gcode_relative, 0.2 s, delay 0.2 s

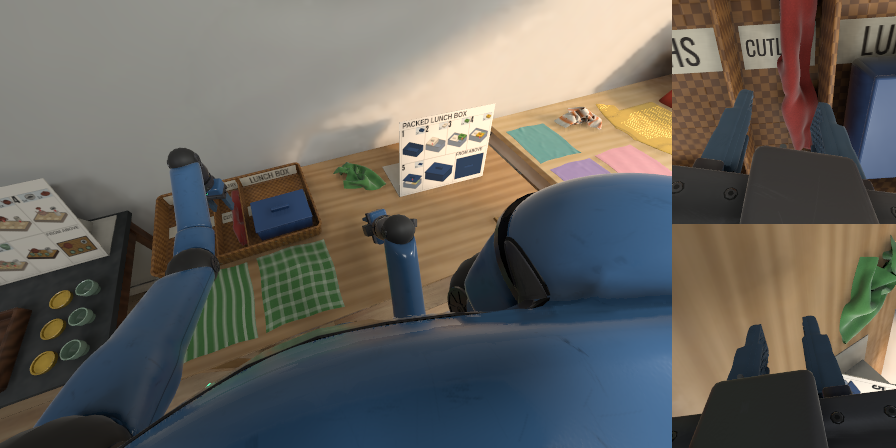R 423 -265 890, 58 -4 -81, 81 2 58, 32. L 689 194 873, 3 -5 -100, -25 -97 4, 51. Base. Camera 94 -24 1536, 49 -18 -85, -35 -94 0

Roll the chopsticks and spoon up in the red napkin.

T2 G91 G1 X1.0 Y2.7 Z-1.5 A-1.2 B-1.5 C-7.0 S60.2
